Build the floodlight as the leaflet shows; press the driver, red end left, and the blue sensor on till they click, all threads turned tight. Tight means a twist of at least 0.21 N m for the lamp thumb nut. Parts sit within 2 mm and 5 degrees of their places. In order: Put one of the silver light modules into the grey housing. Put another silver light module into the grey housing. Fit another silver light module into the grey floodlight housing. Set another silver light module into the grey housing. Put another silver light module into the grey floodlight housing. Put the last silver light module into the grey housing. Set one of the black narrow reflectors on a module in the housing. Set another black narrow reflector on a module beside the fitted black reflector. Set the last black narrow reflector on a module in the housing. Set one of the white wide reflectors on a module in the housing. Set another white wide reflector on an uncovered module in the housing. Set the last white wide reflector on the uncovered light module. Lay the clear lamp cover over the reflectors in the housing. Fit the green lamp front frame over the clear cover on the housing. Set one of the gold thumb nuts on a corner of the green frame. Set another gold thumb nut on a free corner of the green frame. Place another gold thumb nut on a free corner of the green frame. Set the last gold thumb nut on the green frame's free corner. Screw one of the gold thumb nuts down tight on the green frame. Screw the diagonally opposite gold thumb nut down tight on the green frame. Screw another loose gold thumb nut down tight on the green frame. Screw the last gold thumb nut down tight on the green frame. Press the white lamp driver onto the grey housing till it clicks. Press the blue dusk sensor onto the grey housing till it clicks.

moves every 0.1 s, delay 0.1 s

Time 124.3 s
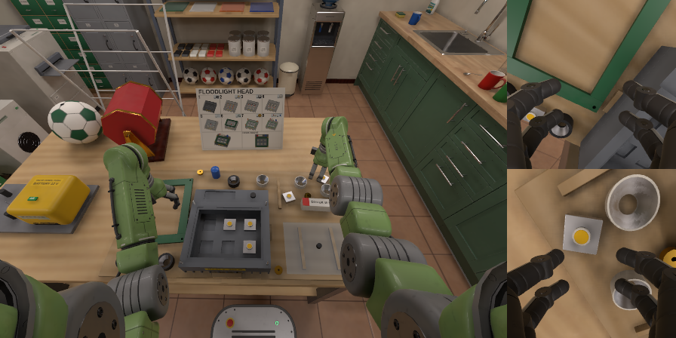C552 R573684389500600500456500410052t519465647i518533646m482533647r482467647e563609313 L424664335500600500585500553062t518539647i518461646m482461647r482539647e448620263 E500552

R507501496500511500500
R504501497500507500500
hold
R500499498500501500500
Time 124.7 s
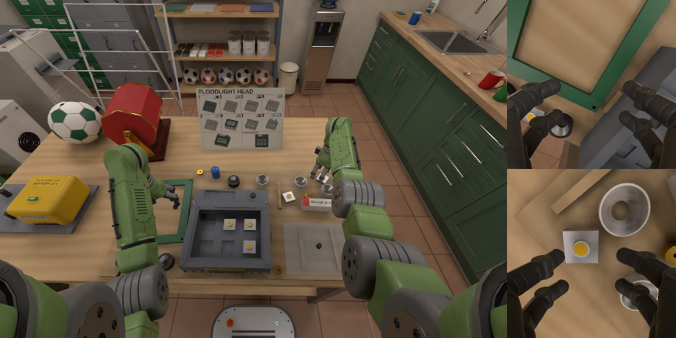C552 R576684388500600500442500419052t519466647i518533646m482534647r482466647e564610312 L424664335500600500585500553062t518539647i518461646m482461647r482539647e447620263 E500552

R500499498
hold
Rt500503500i500497500m500497500r500503500
R500498499500499500500t500508500i500492500m500492500r500508500
R500497499500498500500t500512500i500488500m500488500r500512500
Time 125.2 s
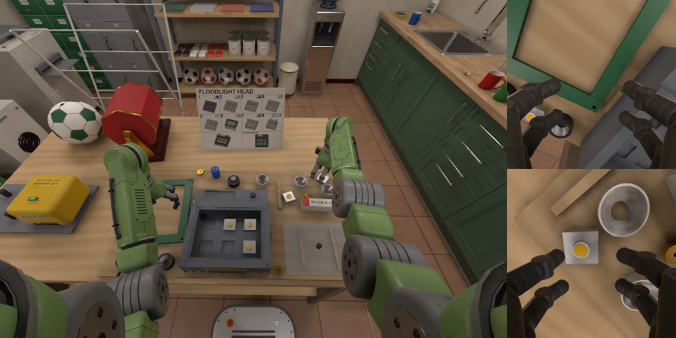C552 R577684388500600500440500420051t519466647i518533646m482533647r482467647e564610312 L424664335500600500585500553062t518539647i518461646m482461647r482539647e448620263 E500552

R500496500500495500500t500506500i500496500m500495500r500505500
R500496500500492500500t500509498i500488497m500487497r500513497
R501495501501490500500t500502500i500498500m500498500r500502500
R501495501501489500500t500504499i500495499m500495499r500505499
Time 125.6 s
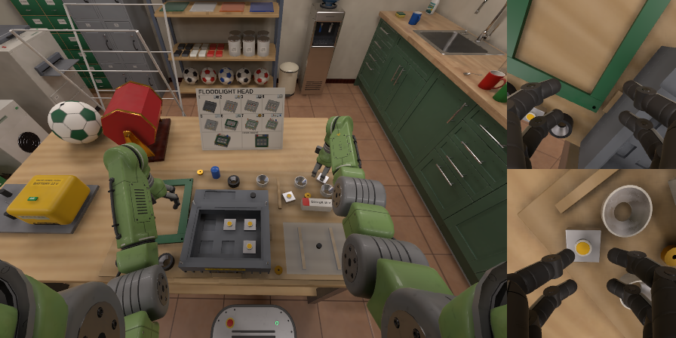C552 R577683388500600499445500417032t519476647i518524646m482524647r482476646e564609313 L424664335500600500585500553062t518539647i518461646m482461647r482539647e448620263 E500552

R501496501500490500500t500513496i500482494m500482494r500518494
R501497501500491500500t500501500i500498500m500498500r500502500
R500497501500493500500t500507498i500489497m500489497r500511497
R500498500500496500500t500493503i500510504m500510504r500490504
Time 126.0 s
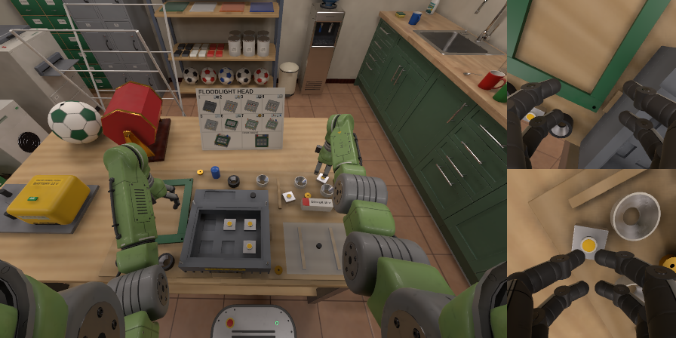C552 R577682390500600500459500409008t519487644i518510643m482510643r482490643e565608314 L424664335500600500585500553062t518539647i518461646m482461647r482539647e448620263 E500552

R500498499500498500500t500495502
Ri500509503
hold
hold
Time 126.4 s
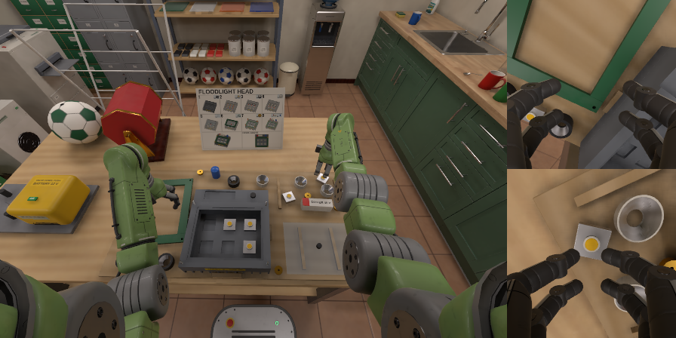C552 R577681390500600500463500407022t519481646i518519647m482519647r482481647e565607314 L424664335500600500585500553062t518539647i518461646m482461647r482539647e448620263 E500552

R500504498
R499509498
R499513498500499499500
R500514498
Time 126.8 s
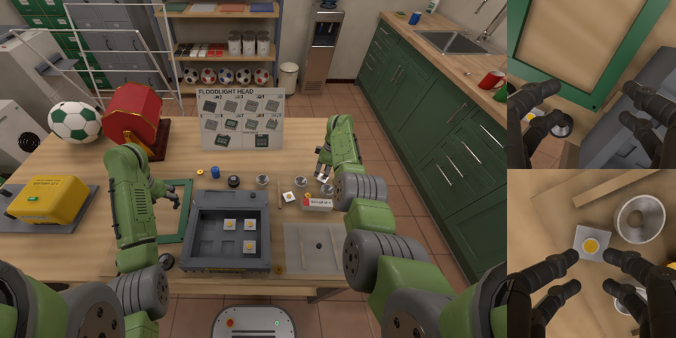C552 R577683390500600500463500407023t519480647i518519647m482520647r482480647e565607315 L424664335500600500585500553062t518539647i518461646m482461647r482539647e448620263 E500552

R500514499501500500500
R500512498
R500506498
hold
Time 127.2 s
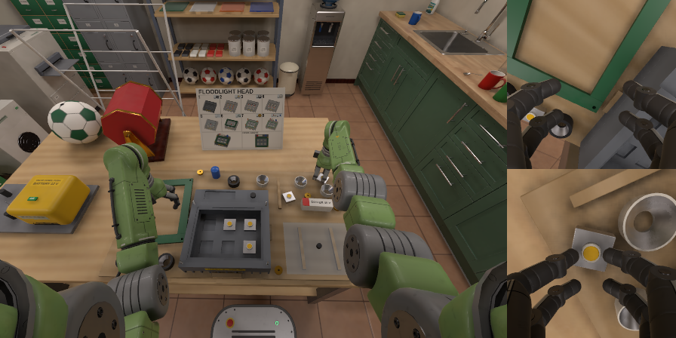C552 R577689390500600500463500407024t519480647i518520647m482520647r482480647e565608315 L424664335500600500585500553062t518539647i518461646m482461647r482539647e448620263 E500552

hold
Rt500503500i500498500m500497500r500503500
Rt500505500i500496500m500494500r500505500
Rr500506500
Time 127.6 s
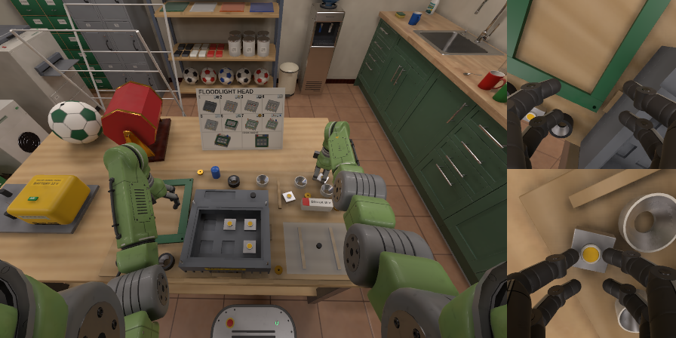C552 R577690390501600500463500407023t519480646i518519646m482520647r482480647e565608316 L424664335500600500585500553062t518539647i518461646m482461647r482539647e448620264 E500552

Rt500504500i500496500
Rt500505498i500492498m500492497r500508497
Rt500505498i500492497
Rt500507498i500491497m500492497r500507497
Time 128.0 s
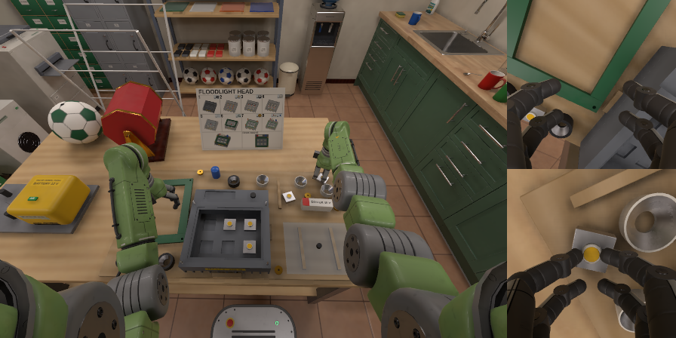C552 R577689390501600500463501407017t519484647i518517647m482514647r482486647e565608316 L424664335500600500585500553062t518539647i518461646m482461647r482539647e448620264 E500552

hold
hold
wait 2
R497501498
R494501499
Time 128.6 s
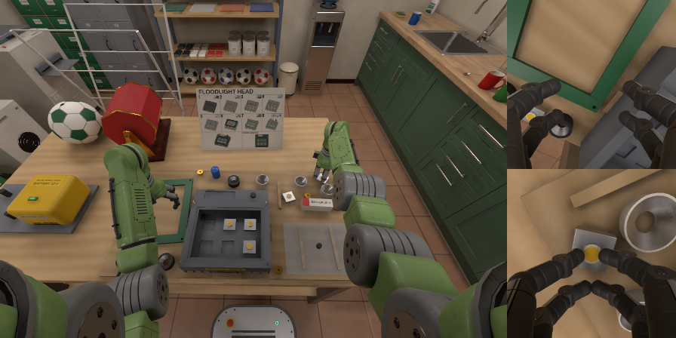C552 R577689390501600500463501407013t519486647i518515646m482506644r482493644e565608316 L424664335500600500585500553062t518539647i518461646m482461647r482539647e448620264 E500552

R490501499
R488502499m500499500
R490502499t500501499i500497499m500501500r500500501
R492501499i500500501m500501501
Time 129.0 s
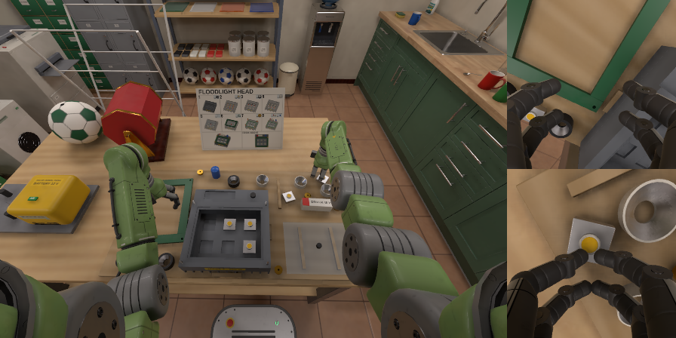C552 R574690391501600500463501407003t519490645i518509644m482507644r482493644e563608316 L424664335500600500585500553062t518539647i518461646m482461647r482539647e448620264 E500552

R495499499t500497501i500503501m500503501r500497501
Rt500494502i500506502m500507502r500493501
Rt500492502i500509502m500510502r500491502
Rt500492502i500508502r500492501
